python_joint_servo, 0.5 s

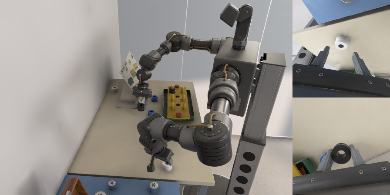R joints 95 -6 -114 73 -53 15 78, 541 85 72, -2 26 -97, 100 10 1, 44. L joints 88 100 -103 123 -70 21 14, 242 457 88, -7 -49 -87, 99 -16 1, 62. Torso joints 770. Base. Camera -10 1181 838, 37 -79 -49, -90 -43 0
right.servo_j([1.660, -0.110, -1.987, 1.272, -0.923, 0.262, 1.368])
right.gripper.move(0.044)
left.servo_j([1.535, 1.743, -1.796, 2.153, -1.218, 0.371, 0.245])
left.gripper.move(0.062)
torso.move(0.770)
base.move(0.000, 0.000, 0.000)

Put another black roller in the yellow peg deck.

right.servo_j([1.700, -0.086, -1.960, 1.307, -0.953, 0.282, 1.377])
right.gripper.move(0.034)
left.servo_j([1.535, 1.744, -1.796, 2.154, -1.218, 0.371, 0.246])
